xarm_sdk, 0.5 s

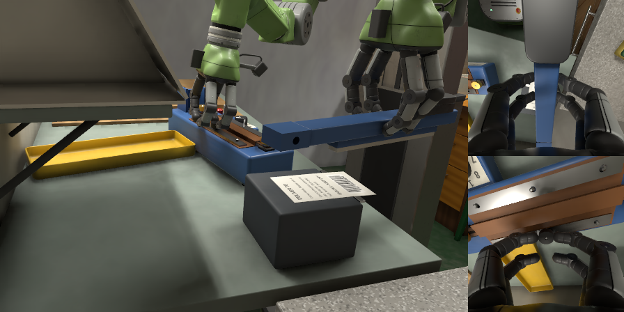R 573 78 74, 17 -3 -99, 23 97 1, 20, tips 19 -18 130, 18 19 131, -18 18 130, -18 -18 131. L 483 396 160, 0 0 -100, 1 100 0, 29, tips 18 22 146, 18 -22 146, -18 -23 146, -18 22 146. Base. Camera 926 731 292, -50 -79 -35, -85 52 5
right.set_servo_cartesian([573.0, 78.3, 73.9, 179.7, 9.8, 166.9])
right.set_gripper_position(137)
right.move_thumb(18.7, -17.8, 130.4)
right.move_index(18.4, 18.5, 130.9)
right.move_middle(-18.4, 17.6, 130.5)
right.move_ring(-18.4, -18.3, 130.9)
left.set_servo_cartesian([482.9, 395.9, 159.7, -179.9, 0.1, 179.6])
left.set_gripper_position(194)
left.move_thumb(17.9, 22.4, 145.8)
left.move_index(18.4, -22.4, 145.5)
left.move_middle(-18.4, -22.6, 145.6)
left.move_ring(-18.4, 22.3, 145.9)
base.move(0.0, 0.0, 0.0)

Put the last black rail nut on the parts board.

right.set_servo_cartesian([572.7, 77.8, 74.5, 179.8, 9.8, 162.9])
right.set_gripper_position(20)
right.move_thumb(18.7, -13.1, 127.1)
right.move_index(18.4, 7.8, 125.6)
right.move_middle(-18.4, 7.5, 125.8)
right.move_ring(-18.4, -7.3, 125.6)
left.set_servo_cartesian([482.7, 395.6, 161.0, -179.9, 0.1, 179.6])
left.set_gripper_position(96)
left.move_thumb(17.6, -10.6, 128.9)
left.move_index(19.4, 23.6, 117.5)
left.move_middle(-17.4, 23.5, 117.1)
left.move_ring(-17.4, -23.2, 118.9)
base.move(0.1, 0.0, 0.0)
